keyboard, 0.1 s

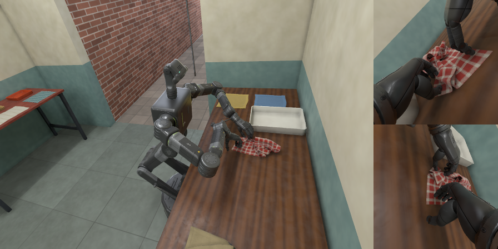R 180 951 1013, -2 99 -12, 86 8 50, 59, tips 15 10 124, 21 84 126, 4 84 125, -12 85 122, -27 86 109. L 300 965 1115, 28 94 -22, -56 34 75, 28, tips 15 -27 123, 21 -70 125, 4 -70 125, -13 -65 121, -27 -67 110. Base. Camera 986, -8 58 81, 99 13 0

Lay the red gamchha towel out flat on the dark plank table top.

R> f2 L> z5
